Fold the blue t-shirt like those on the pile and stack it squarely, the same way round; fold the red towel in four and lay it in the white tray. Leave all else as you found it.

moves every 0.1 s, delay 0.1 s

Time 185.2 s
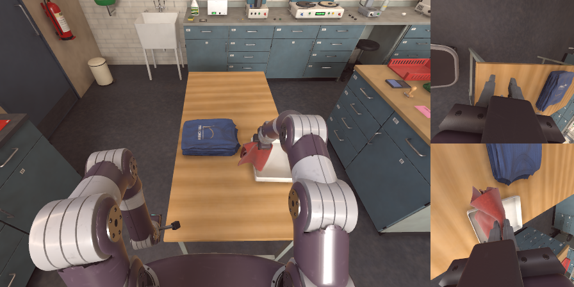C548 R551676407502587550502450587009e548579326 L439708321492588546500453588031e441589308 E500548

hold
hold
hold
hold
hold
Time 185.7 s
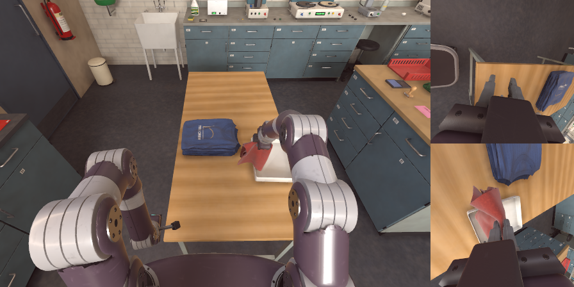C548 R551675407502587550502450587009e548579326 L439708321492588546500453588031e441589308 E500548

hold
hold
hold
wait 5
B501499500
B505491500
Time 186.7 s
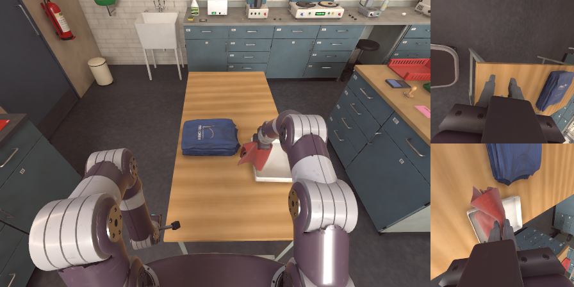C548 R551675407502587550502450587009e548579326 L439708321492588546500453588031e441589308 E500548

B512478500
B520465500
B525456500
B527452500
B526454500
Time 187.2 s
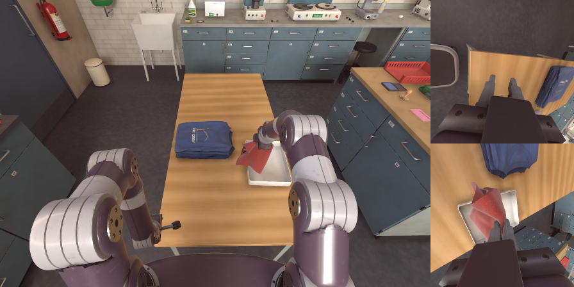C548 R552675407502587550502450587009e552579328 L440708322492588546500453588031e445589310 E500548

B521462500
B515474501
R494496495 B507488500
hold
L496500498500500500500
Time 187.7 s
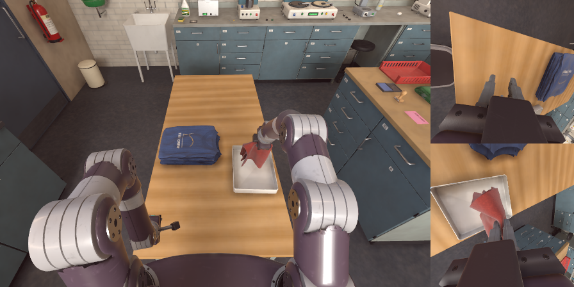C548 R550676406501587549502451587009e546578325 L438707320492588546500454589031e438589307 E500548

L499499499
hold
hold
hold
hold
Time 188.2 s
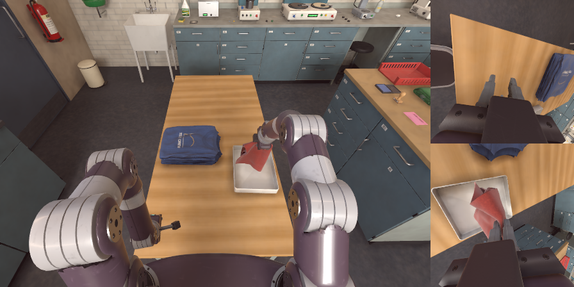C548 R551676407502587549502451587009e548579326 L439707321491588546500454589031e441589308 E500548

hold
hold
hold
hold
hold
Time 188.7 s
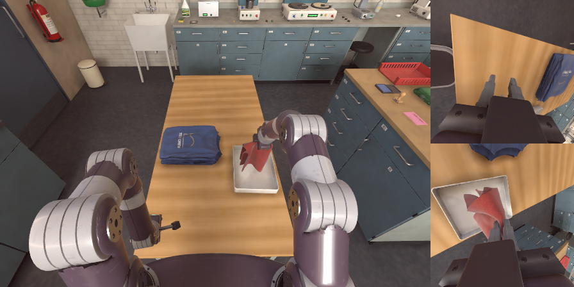C548 R551675407502587550502450587009e548579326 L439707321492588546500454589031e442589308 E500548

hold
hold
hold
hold
hold
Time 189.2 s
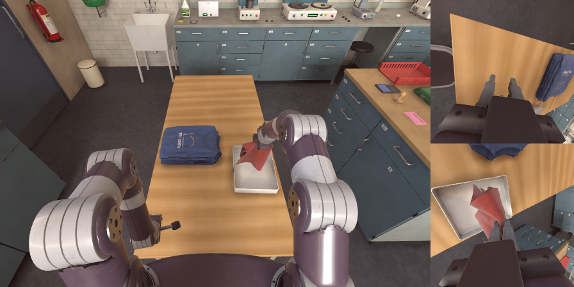C548 R551675407502587550502450587009e548579326 L439707321491588546500454589031e441589308 E500548

hold
hold
hold
hold
hold
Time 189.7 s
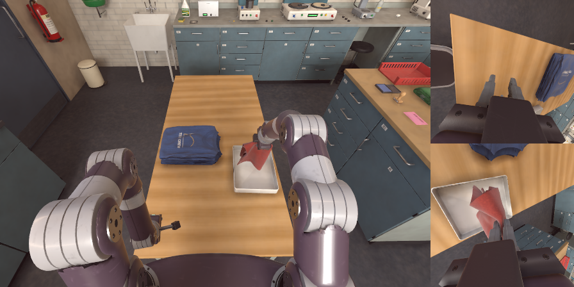C548 R551676407502587550502450587009e548579326 L439707321491588546500454589031e441589308 E500548

hold
hold
hold
hold
hold
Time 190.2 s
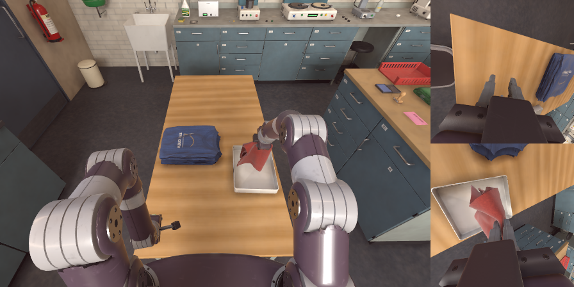C548 R551676407502587550502450587009e548579326 L439707321491588546500454589031e441589308 E500548

hold
hold
hold
hold
hold
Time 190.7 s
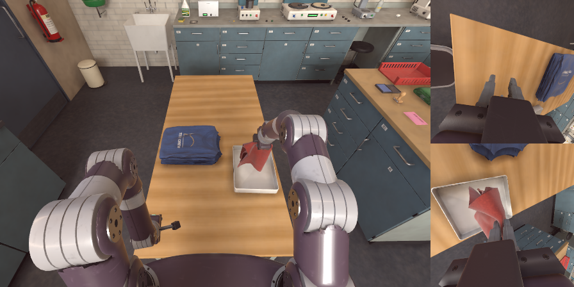C548 R551676407502587550502450587009e548579326 L439707321491588546500454589031e441589308 E500548

hold
hold
hold
hold
hold
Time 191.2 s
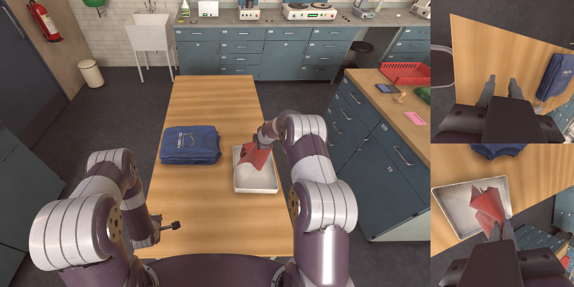C548 R551676407502587550502450587009e548579326 L439707321491588546500454589031e441589308 E500548

hold
R500500500
R501500503501500500500
R502502506502500500500
R503503508503500499500
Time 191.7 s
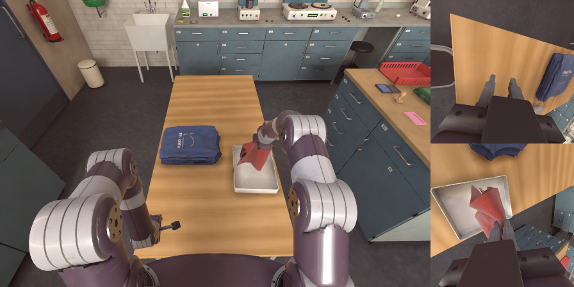C548 R551676408502587550503450587009e548580327 L439707321491588546500454589031e441589308 E500548

R503504511504500499500
R503506514504500500500
R503507517505500500500
R504508519506500499500
R504508520506500499500
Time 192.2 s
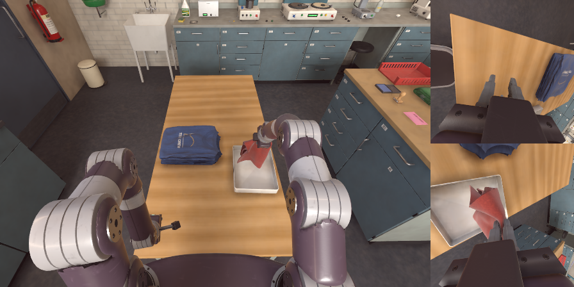C548 R553679414502584554502446584009e549586329 L439707321491588546500454589031e441589308 E500548

R503508521506500499500
R503508521506500500500
R502508520506500500500
R502507518506500499500
R502506516505500499500
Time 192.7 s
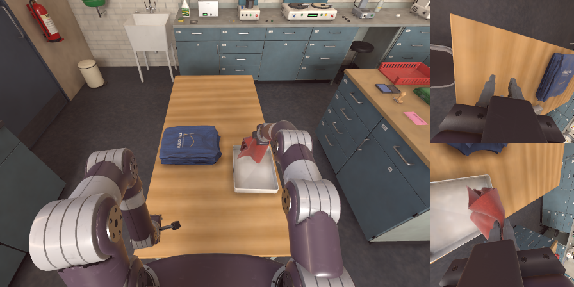C548 R554685427503578562502438578009e549601333 L439707321491588546500454589031e441589308 E500548

R501505513505500500500
R501503510504500500500
R501502506503500500500
R501500504
R500500502
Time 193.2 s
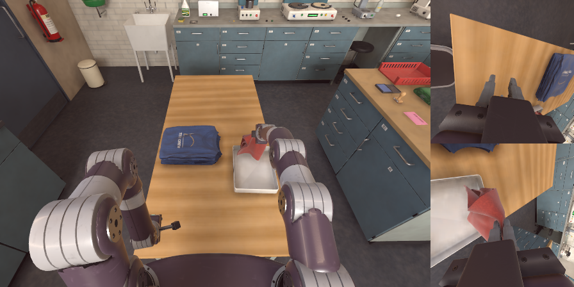C548 R555688433503575566502434575009e549609334 L439707321491588546500454589031e441589308 E500548

R500500500501500500500
R500498499
hold
hold
hold
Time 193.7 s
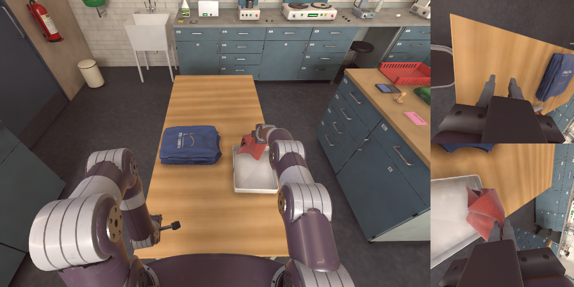C548 R555688433503574567502433574009e549609334 L439707321491588546500454589031e441589308 E500548

hold
hold
R500501499
R500503498
R500506497
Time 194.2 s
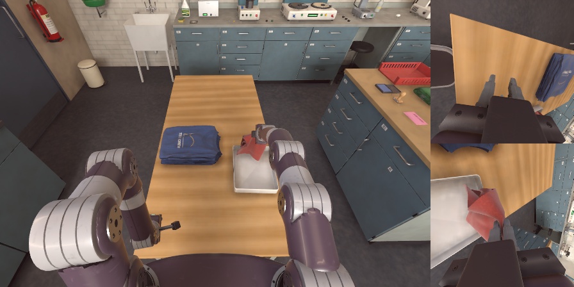C548 R555689433503574567502433574009e549610334 L439707321491588546500454589031e441589308 E500548

R500508495
R500508492
R500506488
R499503485
R499503483
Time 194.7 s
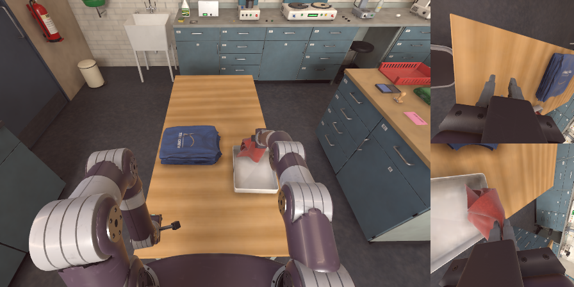C548 R555693429504574567502433574009e549609334 L439707321491588546500454589031e441589308 E500548

R499503482
R500504483e500495495
R500505485499500500500e500500493
R500506486498500500500
R500508488
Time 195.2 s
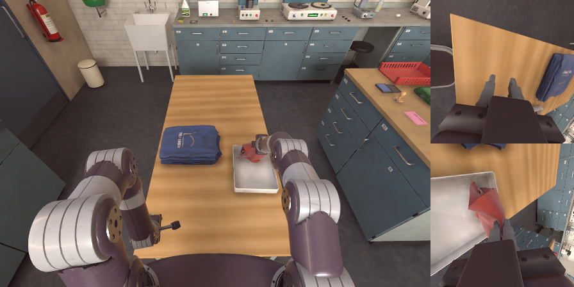C548 R554695421504575566502434575009e549605332 L439707321491588546500454589031e441588308 E500548

R500510491499500500500
R500513493499500500500
R500514494499500500500
R500514494498500500500
R500514494
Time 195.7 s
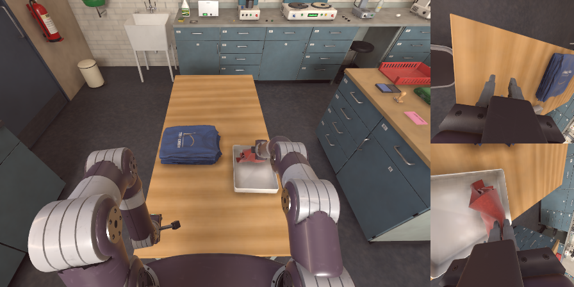C548 R554702418504577564502436577009e549608331 L439707321491588546500454589031e441588308 E500548

R500512496499500500500
R500510497499500500500
R500507497e500512497 Le500500501
R500504498499500500500e500509498 Le500500502
R500501499
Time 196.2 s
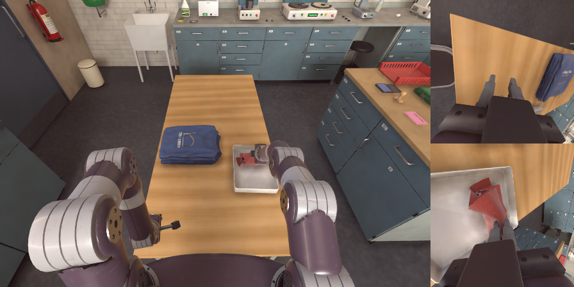C548 R554707416504578562502438578009e549613331 L439707321491588546500454589031e441588308 E500548

hold
hold
hold
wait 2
R500499497
R500499495
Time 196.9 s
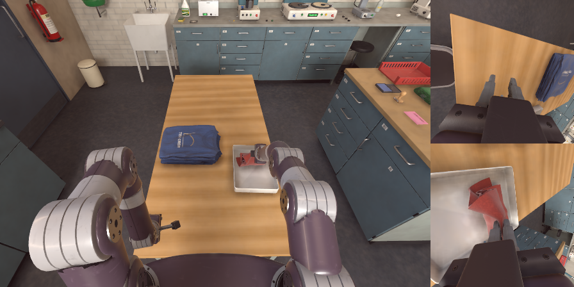C548 R554708416504579562502438579009e549613331 L439707321491588546500454589031e441588308 E500548

R500499492
R499498490
R499499486
R499499485
R499500483
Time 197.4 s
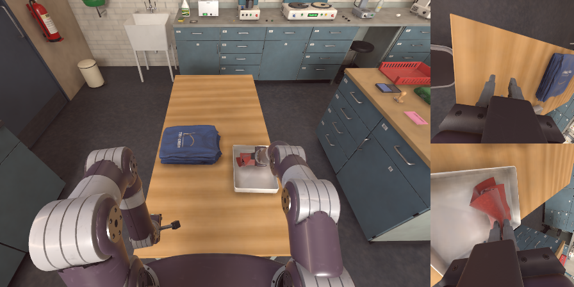C548 R554708411504578562502438578009e549609330 L439707321491588546500454589031e441588309 E500548

R499501482
R499501481
R499502482
R499505483499500500500
R499508484498500500500
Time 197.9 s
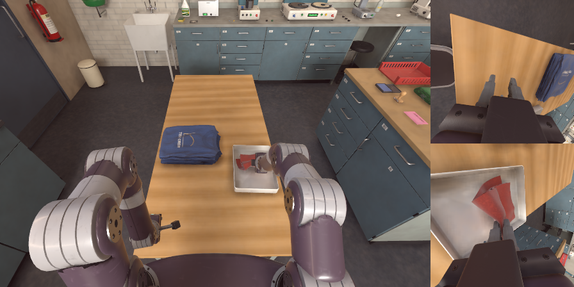C548 R553709402504579561502439579009e549606328 L439707321491588546500454589031e441588309 E500548

R499510485498499500500
R498512485497499500500
R499513486497500501500
R499513486497500501500
R499513487497500500500
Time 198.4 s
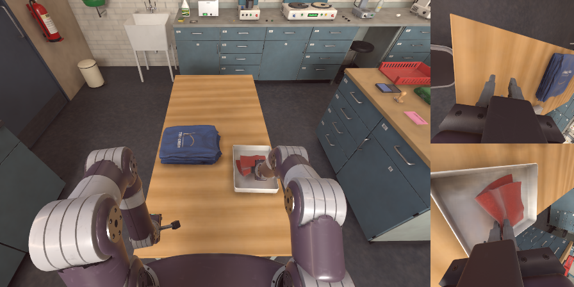C548 R553716395502582558502442582009e549608327 L439707321491588546500454589031e441588309 E500548

R499514488497500500500
R499515490497500500500
R500515493497500500500
R500514495
R500514496499500500500
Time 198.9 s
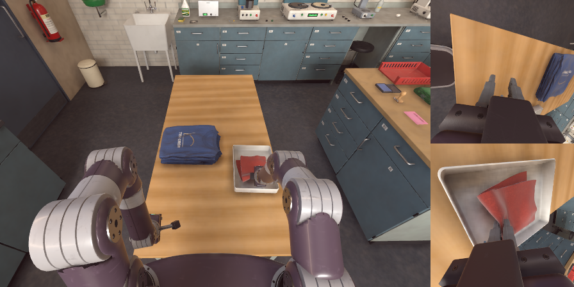C548 R552724391503584554502446584009e549614327 L439707321491588546500454589031e441588309 E500548

R500512497499500500500
R500509498
R500505499
R500504498
hold
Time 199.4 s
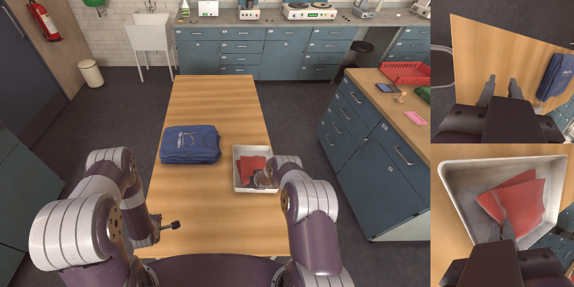C548 R552729390503585553502447585009e549619327 L439707321491588546500454589031e441588309 E500548

hold
hold
R500497500
R500494502
R500490504501500500500
R500486506
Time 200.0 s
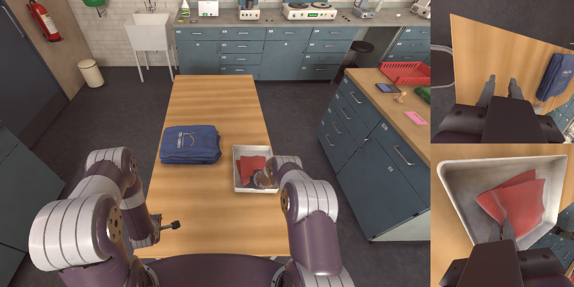C548 R552728391503584553502446584009e549617327 L439707321491588546500454589031e441588309 E500548

R501482507502500500500
R501479510502500500500
R501476513502500500500
R501474515503500500500
R502475516503500500500
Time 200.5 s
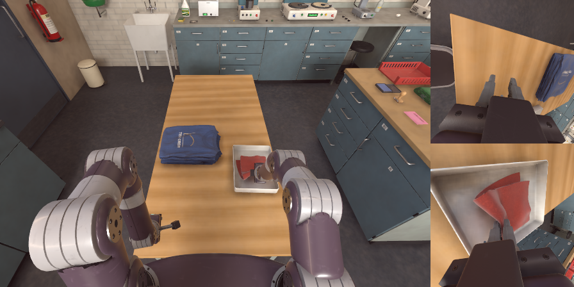C548 R553718396503582557502443582009e549610328 L439707321491588546500454589031e441588309 E500548

R502476518503500499500
R502475519503500499500
R502475519503500500500
R503476520503500500500
R504477520504500500500
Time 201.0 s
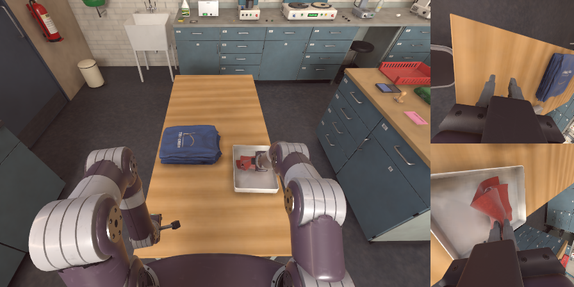C548 R554705406503579561502439579009e549604329 L439707321491588546500454589031e441588309 E500548

R504477520504500499500
R504476520503500499500
R504476520503500499500
R506476521e502495505
R506479521503501499500e503499506
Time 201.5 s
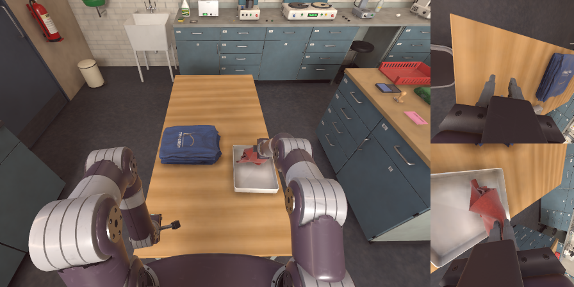C548 R556694417504576564501435576009e550601330 L439707321491588546500454589031e441588309 E500548

R506483522504500499500
R506487522504500499500
R506490521503500500500
R505493518503500500500
R504495515503500500500
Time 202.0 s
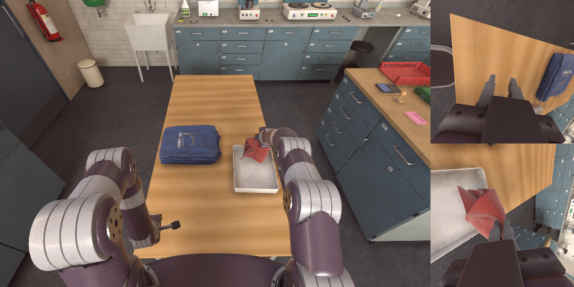C548 R559687429505574568501432574009e551606333 L439707321491588546500454589031e441588308 E500548

R503497510
R501498506502500499500
R500498503
hold
hold
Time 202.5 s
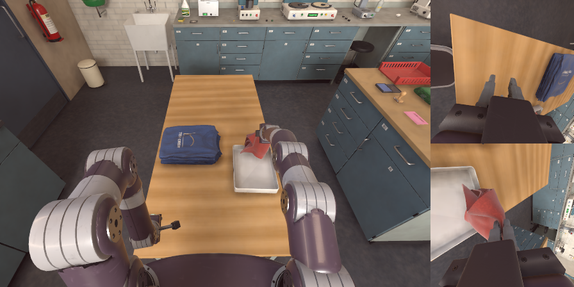C548 R560686434506572569500431572009e551610333 L439707321491588546500454589031e441588308 E500548

hold
hold
hold
hold
hold
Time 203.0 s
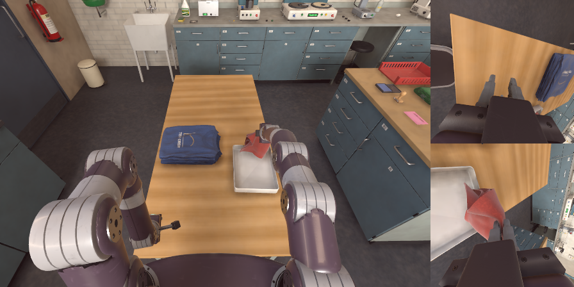C548 R560686434506572569500431572009e551610333 L439707321491588546500454589031e441588308 E500548

hold
hold
hold
hold
hold
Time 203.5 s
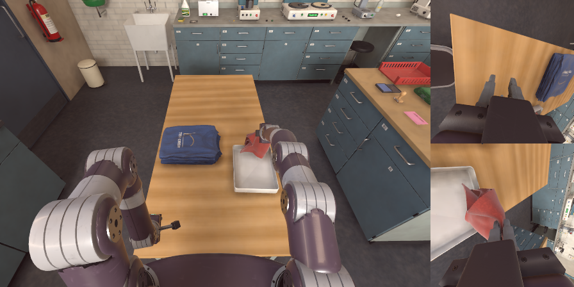C548 R560686434506572569500431572009e552610333 L439707321491588546500454589031e441588308 E500548

hold
hold
hold
hold
hold
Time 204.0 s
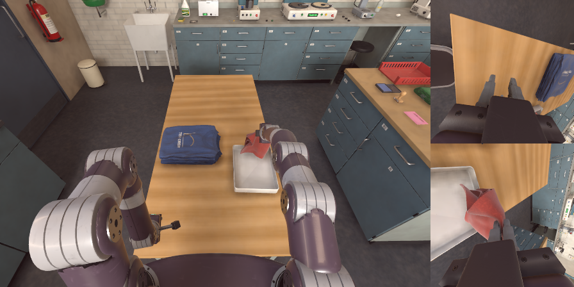C548 R560686434506572569500431572009e552610333 L439707321491588546500454589031e441588308 E500548

hold
hold
hold
hold
hold
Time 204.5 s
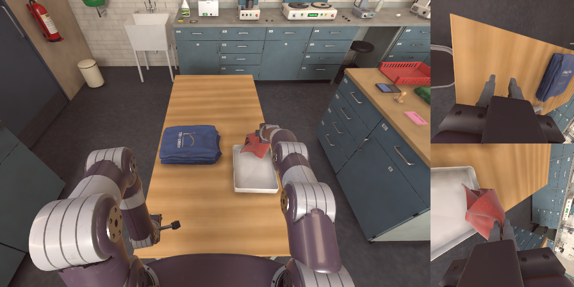C548 R560686434506572569500431572009e552610333 L439707321491588546500454589031e441588308 E500548

hold
hold
R500501499
R500504499
R500508498
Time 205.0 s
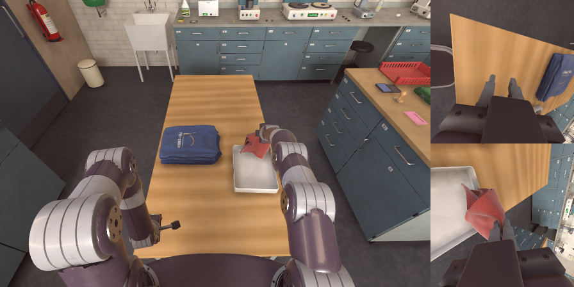C548 R560687434506572569500431572009e552611333 L439707321491588546500454589031e441588309 E500548

R500510498
R500510497
R500509497
R498506495
R495504493501500501500
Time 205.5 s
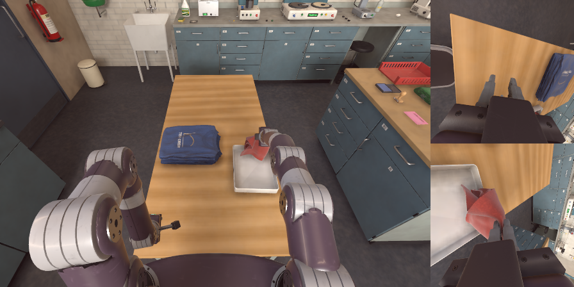C548 R560693433506572569500431572009e551615333 L439707321491588546500454589031e441588308 E500548

R491502491
R489502490500499501500
R488502489
R488501489500500502500
R489500490
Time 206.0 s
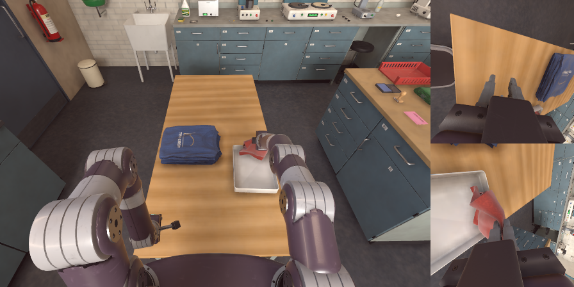C548 R555694429504572570502430572009e549611332 L439707321491588546500454589031e441588308 E500548

R489500491500499501500e495498496
R490500491500499501500e495502493
R490499492
R492499494
R495499497501500501500
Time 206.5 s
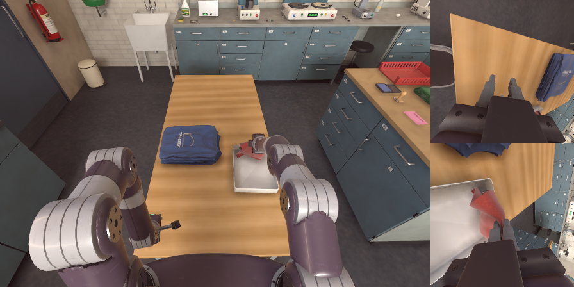C548 R550694425502572570502430572009e547609330 L439707321491588546500454589031e441588309 E500548

hold
R499499498
hold
hold
hold
hold
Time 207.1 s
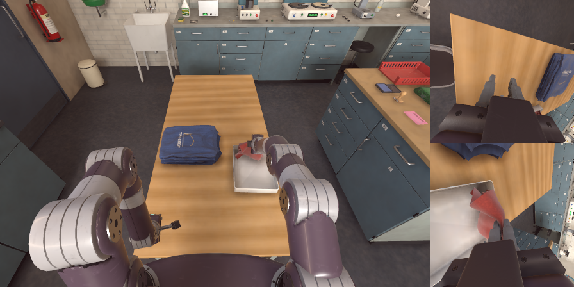C548 R549695424502572570503430572009e547609330 L439707321491588546500454589031e441588309 E500548

Re500504499
R501498500
hold
hold
hold
Re500505498
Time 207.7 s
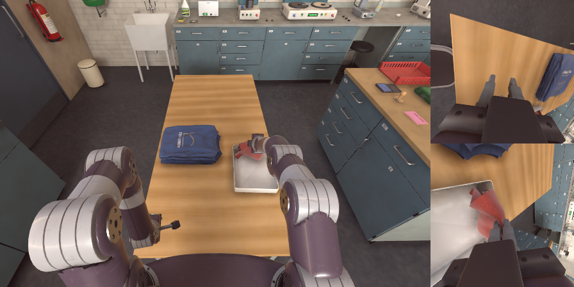C548 R549694425502572570503430572009e547609330 L439706321491588546500454589031e441588308 E500548

hold
hold
hold
hold
hold
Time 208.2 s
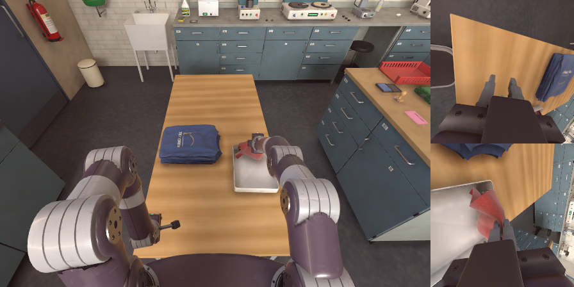C548 R549694425502572570503430572009e547609329 L439706321491588546500454589031e441587308 E500548

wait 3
R500499496
R500499494e500500497
R500498490500500500500e500500494
R499498487e500498491
R499498485499500500500e500498490
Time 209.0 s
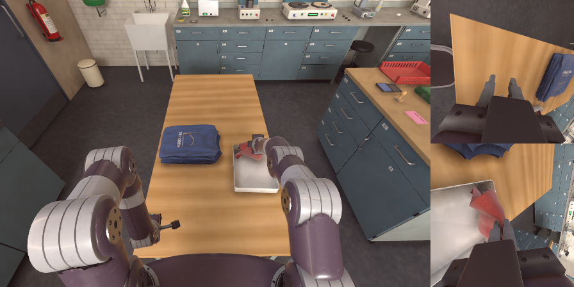C548 R549694422502572570502430572009e547608326 L439706321491588546500454589031e441587308 E500548

R500500485e500500489
R500500486e500501489
R500499487e500500490
R499499489e500500492
R499499492e500501495
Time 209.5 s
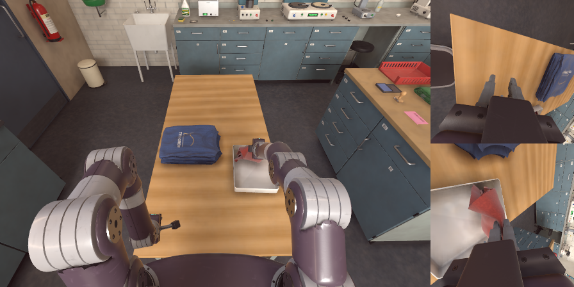C548 R549694415502573569502431573009e547608321 L439706321491588546500454589031e441588309 E500548

R500499496
hold
R500499499500500500500
R500499499
Re500505498
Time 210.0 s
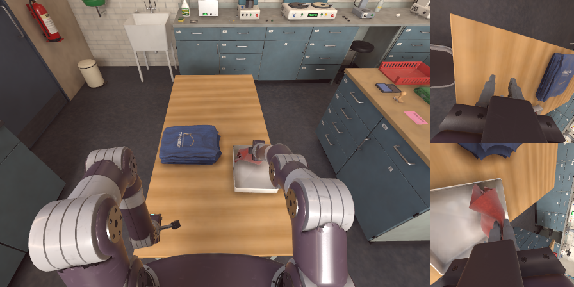C548 R549695414502573568502432573009e547608320 L439706321491588546500454589031e441588308 E500548

hold
hold
hold
hold
hold
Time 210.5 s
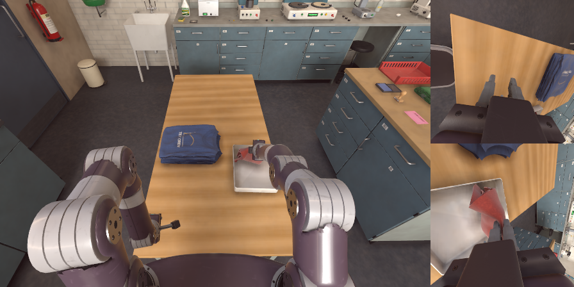C548 R549694414502573568502432573009e547608319 L439706321491588546500454589031e441587308 E500548

hold
hold
hold
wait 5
R501498499500501501500
R503498499500502502500
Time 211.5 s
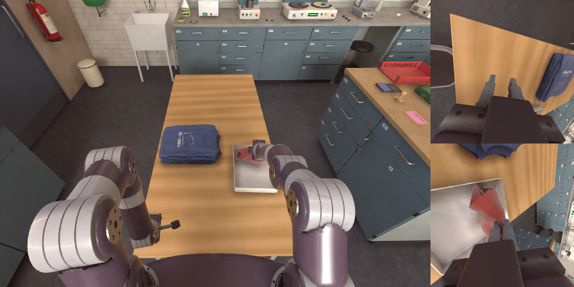C548 R549694414502573568503432573009e547608319 L439706321491588546500454589031e441587308 E500548

R506497499501504503500
R508496498501506504500
R510495498500507505500
R511496498500508506500
R510496499500508505500
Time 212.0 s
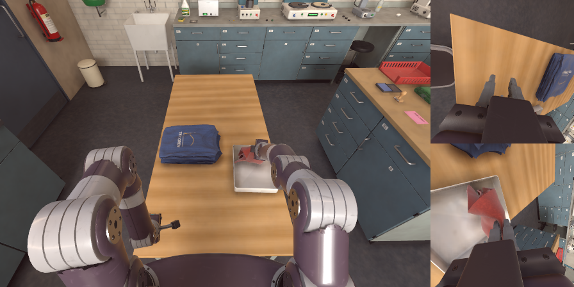C548 R553692413503573568514432572009e548607319 L439706321491588546500454589031e441587308 E500548

R509496499501507505500
R507496499501505504500
R505497498500504502500e502498501
R503498499500502501500e501497503
R501499499e501499502
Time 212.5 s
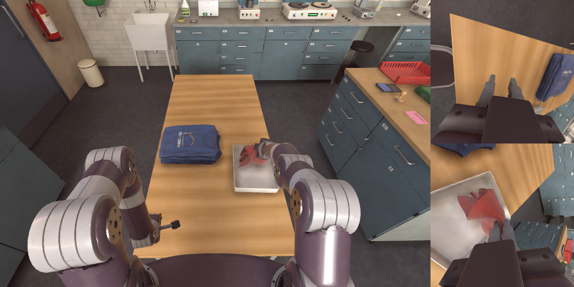C548 R556692413505573568525433570009e550606320 L439706321491588546500454589031e441588309 E500548

Re500501500
hold
hold
hold
hold
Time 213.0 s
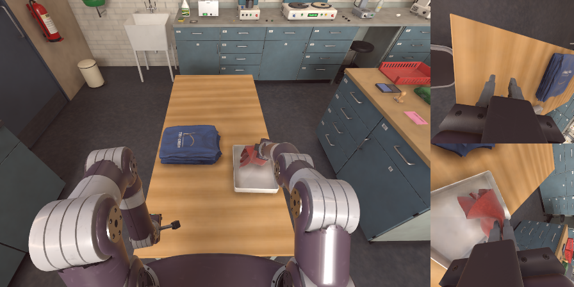C548 R556692413505573568525433570009e550606320 L439706321491588546500454589031e441588309 E500548

hold
hold
hold
hold
hold
